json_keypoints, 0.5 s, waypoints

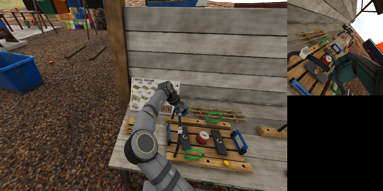R 510 18 279, 0 0 -100, 1 -100 0, 13, tips 12 27 104, 19 52 105, 4 52 105. Base. Camera 24 171 815, 75 10 -65, 13 -99 0
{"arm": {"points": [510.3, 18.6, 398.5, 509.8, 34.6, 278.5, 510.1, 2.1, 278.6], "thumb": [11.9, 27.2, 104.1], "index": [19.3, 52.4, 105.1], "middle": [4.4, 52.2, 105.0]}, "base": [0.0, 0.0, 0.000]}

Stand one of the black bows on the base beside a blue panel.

{"arm": {"points": [509.2, 18.3, 397.6, 508.8, 28.4, 277.5, 509.0, 7.8, 277.6], "thumb": [13.9, 48.3, 96.1], "index": [18.3, 42.3, 101.2], "middle": [5.1, 41.4, 100.1]}, "base": [-0.3, 0.5, 0.001]}
